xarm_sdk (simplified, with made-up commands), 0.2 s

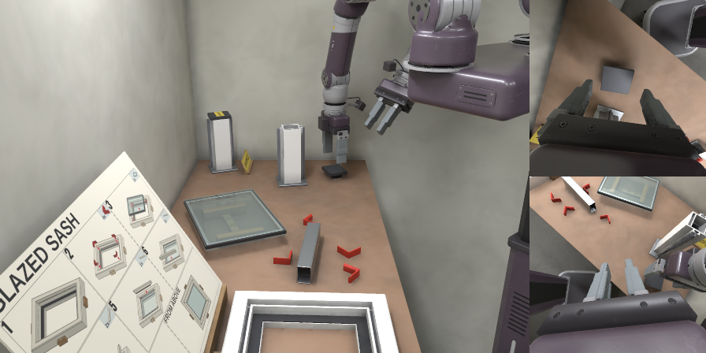R 319 67 187, 6 67 -74, 97 15 21, 28. L 465 71 72, -1 0 -100, -94 33 0, 86. Base. Camera -539 1037 579, 75 -54 -38, -59 -81 -3
right.set_servo_cartesian([318.6, 66.7, 187.5, 163.9, -39.7, 109.2])
right.set_gripper_position(252)
left.set_servo_cartesian([465.3, 70.9, 71.8, 179.7, -0.3, -109.2])
left.set_gripper_position(773)
base.move(0.0, 0.0, 0.0)

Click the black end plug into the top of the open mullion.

right.set_servo_cartesian([318.8, 66.8, 187.4, 163.9, -39.8, 109.2])
left.set_servo_cartesian([466.4, 69.9, 51.4, 179.8, -0.2, -109.2])
